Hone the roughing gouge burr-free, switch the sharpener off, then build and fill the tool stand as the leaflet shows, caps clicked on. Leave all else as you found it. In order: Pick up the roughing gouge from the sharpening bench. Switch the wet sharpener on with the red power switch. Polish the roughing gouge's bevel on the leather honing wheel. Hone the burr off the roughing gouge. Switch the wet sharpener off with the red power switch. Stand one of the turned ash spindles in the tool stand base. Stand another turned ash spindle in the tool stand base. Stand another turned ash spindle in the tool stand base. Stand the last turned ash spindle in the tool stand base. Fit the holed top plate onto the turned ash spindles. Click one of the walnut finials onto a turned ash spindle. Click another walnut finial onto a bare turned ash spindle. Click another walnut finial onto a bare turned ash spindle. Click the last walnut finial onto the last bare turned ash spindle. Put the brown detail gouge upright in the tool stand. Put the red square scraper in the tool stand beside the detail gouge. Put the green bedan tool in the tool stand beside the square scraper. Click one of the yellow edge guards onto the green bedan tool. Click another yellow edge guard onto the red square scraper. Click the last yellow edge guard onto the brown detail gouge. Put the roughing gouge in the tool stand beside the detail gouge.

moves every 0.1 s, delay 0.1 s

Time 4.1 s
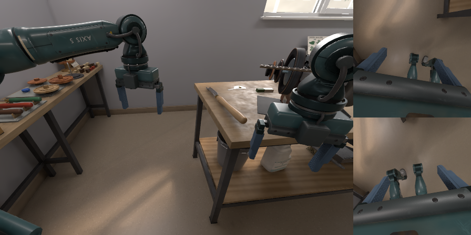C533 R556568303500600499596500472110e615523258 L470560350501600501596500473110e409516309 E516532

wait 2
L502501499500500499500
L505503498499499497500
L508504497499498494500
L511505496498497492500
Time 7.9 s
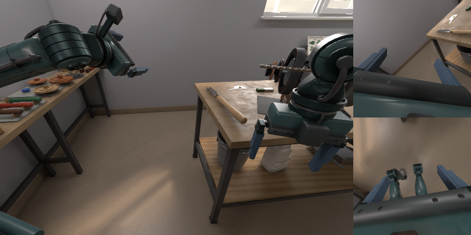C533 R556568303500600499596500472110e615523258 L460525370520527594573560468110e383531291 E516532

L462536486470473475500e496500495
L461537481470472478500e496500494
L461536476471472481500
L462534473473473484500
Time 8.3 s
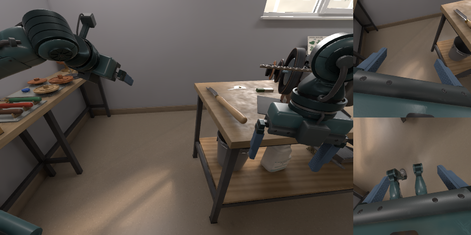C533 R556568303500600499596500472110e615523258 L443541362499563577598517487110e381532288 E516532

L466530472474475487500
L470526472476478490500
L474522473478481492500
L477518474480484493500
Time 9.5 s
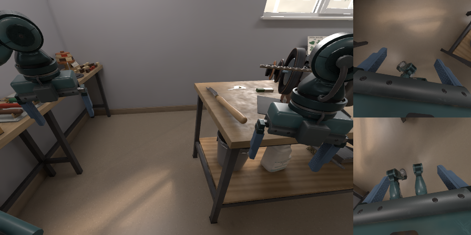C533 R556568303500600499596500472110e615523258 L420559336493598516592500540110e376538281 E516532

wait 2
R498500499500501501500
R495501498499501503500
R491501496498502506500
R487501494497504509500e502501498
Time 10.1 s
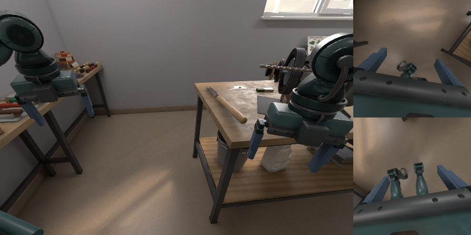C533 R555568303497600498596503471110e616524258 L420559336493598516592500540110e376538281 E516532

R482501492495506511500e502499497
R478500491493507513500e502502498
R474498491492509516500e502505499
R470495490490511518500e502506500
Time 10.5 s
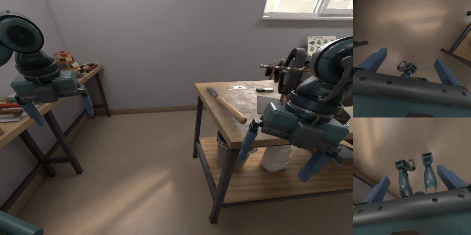C533 R546568299478597491590517460110e616524257 L420559336493598516592500540110e376538281 E516532

R466492489488513519500e502505500
R464488490486515521500e502505499
R464483492483517523500e503506498
R464477495480519524500e503508499
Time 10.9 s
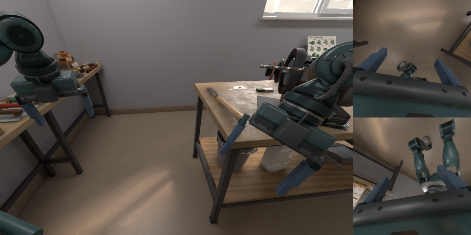C533 R531564294447583481572531438110e617527257 L420559336493598516592500540110e376538281 E516532

R465471498477521524500e503508499
R468466504473523524500e503508499
R472462510469524525500e503507498
R478460518467525526500e503509498
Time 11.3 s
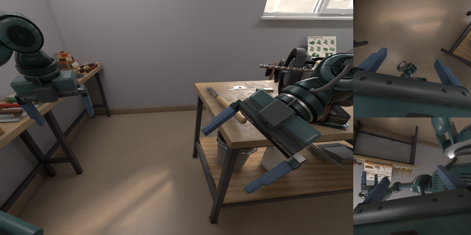C533 R516550295416550479535521408110e618530257 L420559336493598516592500540110e376538281 E516532

R484459527463526525500e504511498
R493462535459526525500e503511499
R501467542457526525500e504510497
R510476548454526525500e504509496
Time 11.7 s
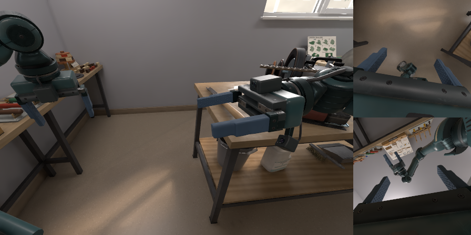C533 R510533308400507501497468405110e620534256 L420559336493598516592500540110e376538281 E516532

R517487553452525525500e503509497
R525496552452524523500e504508495
R533496544454525522500
R540495533457526522500
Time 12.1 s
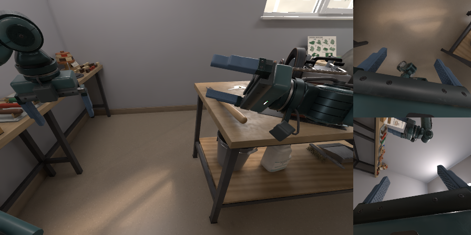C533 R519528331410488542491411456110e622536253 L420559336493598516592500540110e376537281 E516532

R544500524459525522500
R546506518459524523500
R545513511461524523500e509497479
R544519502462524523500
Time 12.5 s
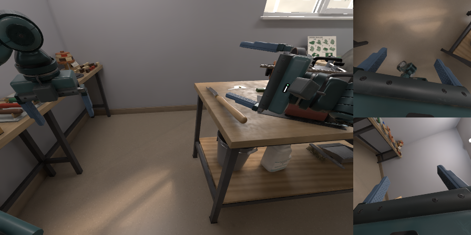C533 R539529340436501577519403517110e626536243 L420559336493598516592500540110e376537281 E516532

R543525495464524522500
R540529487465524521500
R536530481467524520500
R533531475469524519500
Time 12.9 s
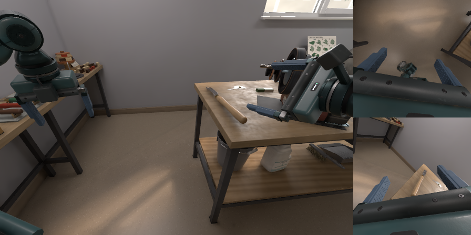C533 R557541337462530587560436548110e629536234 L420559336493598516592500540110e376538281 E516532

R530531470471524517500
R527529466473523514500
R524527463475522512500
R521526462477521511500
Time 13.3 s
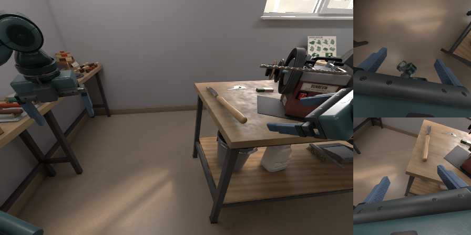C533 R570554322482560578588475540110e631536226 L420559336493598516592500540110e376538281 E516532

R518522462479520508500
R516519463481518506500
R514516464483517505500
R512513467485515504500
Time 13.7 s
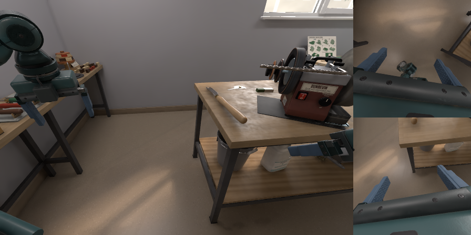C533 R578563305494580559599496515110e632536219 L420559336493598516592500540110e376538281 E516532

R510511471487513502500
R508509475489511501500
R507506479491509501500
R506504483493507501500
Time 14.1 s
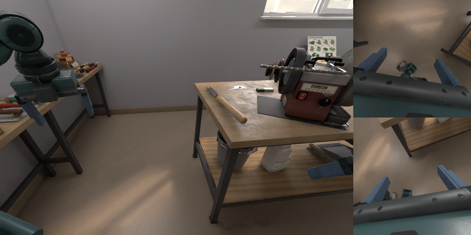C533 R582568292502590544600500496110e632537216 L420559336493598516592500540110e376538281 E516532

R503503487495505500500
R502502493497503500500
R501501497498501500500
hold
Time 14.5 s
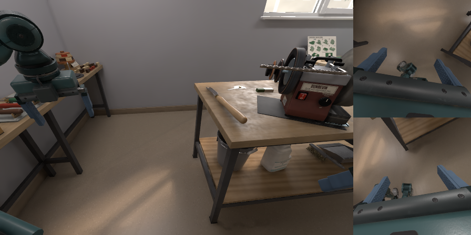C533 R584569287504593538599500489110e632537215 L420559336493598516592500540110e376538281 E516532

hold
L500497500500500500460
L501495500500500500460
L501496500500500500460
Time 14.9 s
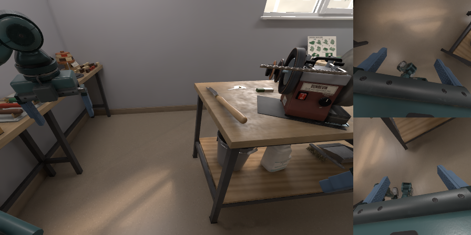C533 R584569287504593537599500489110e632537215 L420558336493598516592500540104e376537281 E516532

L500499500500500500460
L499500500500500500460
L500500500500500500463
hold
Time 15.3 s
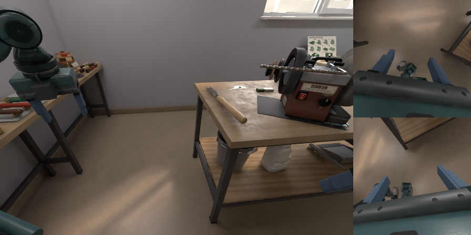C533 R584569287504593537599500489110e632537215 L420558336493598516592500540068e376537281 E516532

L500500500
hold
hold
hold
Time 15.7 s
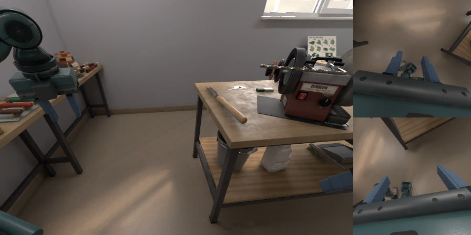C533 R584569287504593537599500489110e632537215 L420558336493598516592500540044e376537281 E516532

B502499499
B506496497
B512491494
B519486490
B526481487
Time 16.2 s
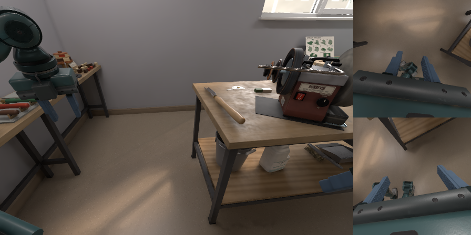C533 R584569287504593537599500489110e634537215 L420558336493598516592500540044e378537283 E516532

B532477484
B537473482
B541470480
B544467478
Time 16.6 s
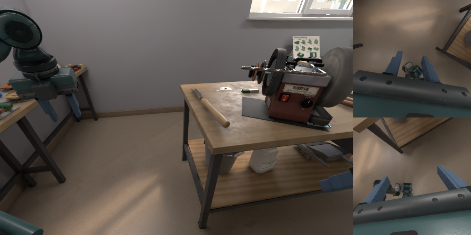C533 R584569287504593537599500489110e634537216 L420558336493598516592500540044e379537284 E516532

B546465476
B548464475
B549463474
B550463474
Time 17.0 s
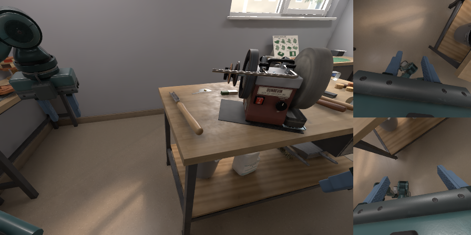C533 R584569287504593537599500489110e635537216 L420558336493598516592500540044e380537285 E516532

B549463475
B548464476
B545466477
B542469478
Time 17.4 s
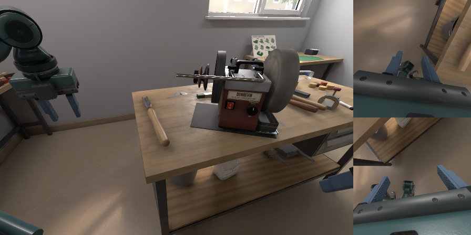C533 R584569287504593537599500489110e634537216 L420558336493598516592500540044e379537284 E516532

B539472480
B534475483
B528479486
B523484489
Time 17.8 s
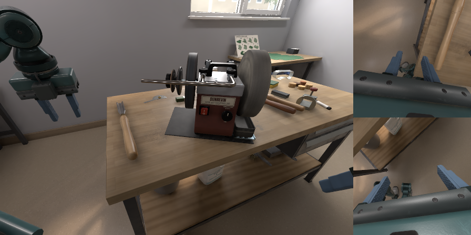C533 R584569287504593537599500489110e633537215 L420558335493598516592500540044e377537283 E516532

B517489491
B510493495
hold
hold
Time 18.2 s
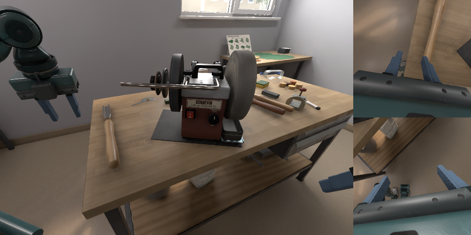C533 R583569287504593537599500489110e632537215 L420558336493598516592500540044e376537281 E516532

hold
hold
hold
hold
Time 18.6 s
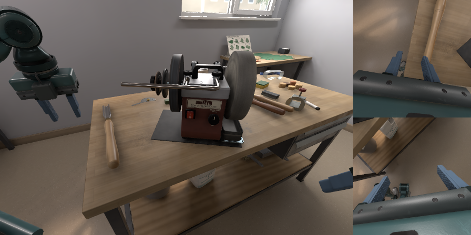C533 R584569287504593537599500489110e632537215 L420558336493598516592500540044e376537281 E516532

R500500500500500500460 L500501503
R500500500500500500460 L500508521
R500500500500500500460 L501516539500499500500
R500500501500500500460 L501520547
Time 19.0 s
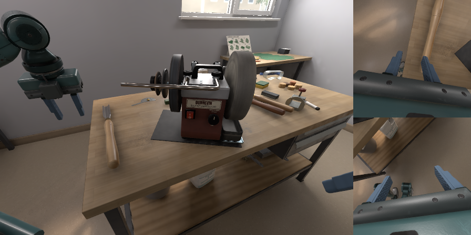C533 R584569287504593537599500489090e632537215 L420561344493599516591500541044e378536285 E516532

R500500500500500500460 L500520548500499500500
R500500500500500500460 L500519548501498500500
R500500500500500500460 L501519548e520496525
R500500500500500500460 L501519548501499500500e523496526
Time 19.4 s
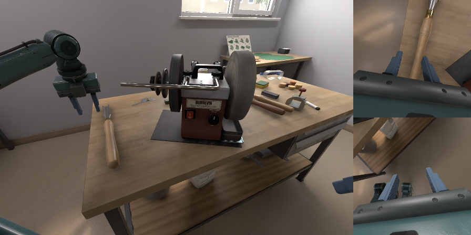C533 R584569287504593537599500489054e632537215 L420570366493599515590500543044e386534296 E516532

R500500500500500500460 L501519548e526497526
R500500500500500500460 L501519549501499500500e530499527
R500500500500500500464 L501518545e532501527
L500511527
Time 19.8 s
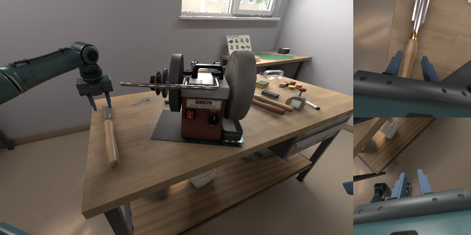C533 R584569287504593537599500489018e632537215 L420578386492599515590500544044e399534308 E516532

L500504510
hold
hold
L494521502
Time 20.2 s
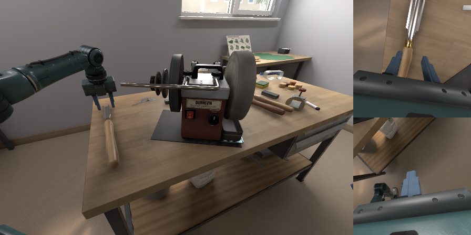C533 R584569287504593537599500489000e632537215 L420579388492599515590500544044e401534310 E516532

L489540503
L491540504
L495529504
L498523503
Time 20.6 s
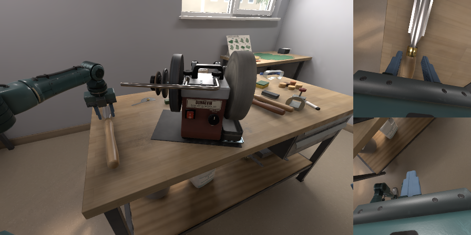C533 R584569287504593537599500489000e632537215 L417595390492598515590500544044e400540310 E516532

L499520503
L499512502
L500504501
hold
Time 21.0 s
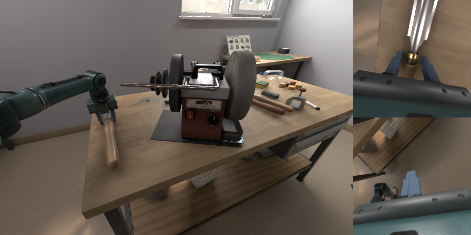C533 R584569287504593537599500489000e632537215 L416600391492598516590500544044e401543311 E516532

L500500500500500500460
L500500500500500500460
L500500500500500500461
hold
